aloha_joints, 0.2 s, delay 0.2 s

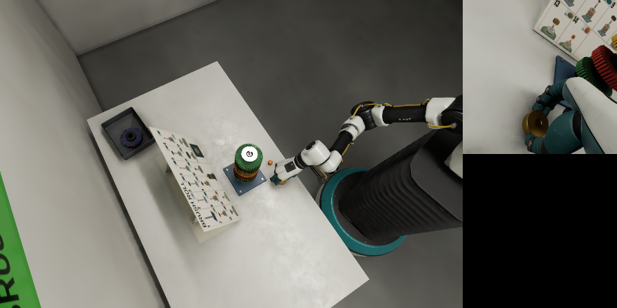R joints 4 39 105 20 -69 34, 467 -445 16, 0 0 -100, 93 -38 0, 33, tips 15 22 124, 24 70 125, 6 70 125, -10 40 64, -21 39 57. Torso joints 287. Base. Camera 870 -367 1145, -26 -26 -93, -74 67 2
[0.065, 0.685, 1.838, 0.347, -1.211, 0.590, 0.34, 0.015, 0.022, 0.124, 0.024, 0.070, 0.125, 0.006, 0.070, 0.125, -0.010, 0.040, 0.064, -0.021, 0.039, 0.057, 0.287, 0.000, 0.000, 0.000]

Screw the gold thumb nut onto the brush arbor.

[0.078, 0.769, 1.914, 0.429, -1.275, 0.616, 0.18, 0.016, 0.039, 0.120, 0.022, 0.062, 0.123, 0.006, 0.061, 0.122, -0.010, 0.040, 0.059, -0.020, 0.040, 0.054, 0.287, 0.000, 0.000, 0.000]
